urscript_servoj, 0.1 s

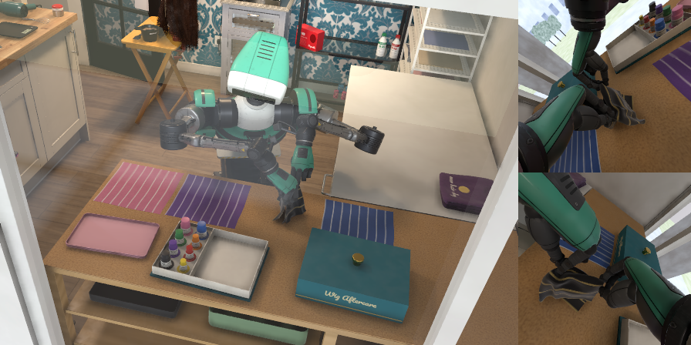R joints 126 27 -89 85 107 -62 -1, 594 39 914, -6 4 -100, 50 87 0, 0, tips 15 46 121, 25 56 125, 6 52 122, -10 43 56, -22 42 51. L joints 104 48 -59 126 68 -92 55, 512 88 919, 5 -2 -100, -96 27 -6, 0, tips 15 -42 125, 27 -48 125, 5 -49 126, -10 -43 56, -22 -42 51. Torso joints 88. Base. Camera 1880 -330 1993, -79 17 -59, 16 99 7
servoj([2.1925, 0.4741, -1.5498, 1.4826, 1.8665, -1.0784, -0.0097]) # right
rq_move(255) # right
set_thumb([0.015, 0.046, 0.121]) # right
set_index([0.025, 0.056, 0.125]) # right
set_middle([0.006, 0.052, 0.122]) # right
set_ring([-0.010, 0.043, 0.056]) # right
set_little([-0.022, 0.042, 0.051]) # right
servoj([1.8180, 0.8439, -1.0216, 2.2074, 1.1790, -1.6132, 0.9672]) # left
rq_move(255) # left
set_thumb([0.015, -0.042, 0.125]) # left
set_index([0.027, -0.048, 0.125]) # left
set_middle([0.005, -0.049, 0.126]) # left
set_ring([-0.010, -0.043, 0.056]) # left
set_little([-0.022, -0.042, 0.051]) # left
set_torso([0.088])
set_base([0.000, 0.000, 0.0000])

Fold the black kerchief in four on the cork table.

servoj([2.2084, 0.4070, -1.5297, 1.3945, 1.8788, -1.1099, -0.0214]) # right
set_thumb([0.017, 0.059, 0.115]) # right
set_index([0.021, 0.047, 0.121]) # right
set_middle([0.005, 0.048, 0.121]) # right
set_ring([-0.011, 0.043, 0.056]) # right
set_little([-0.021, 0.041, 0.051]) # right
servoj([1.8362, 0.8640, -0.9902, 2.1676, 1.2190, -1.6185, 0.9114]) # left
set_thumb([0.018, -0.070, 0.114]) # left
set_index([0.020, -0.036, 0.119]) # left
set_middle([0.005, -0.036, 0.118]) # left
set_little([-0.021, -0.042, 0.051]) # left
set_base([0.000, 0.000, 0.0002])
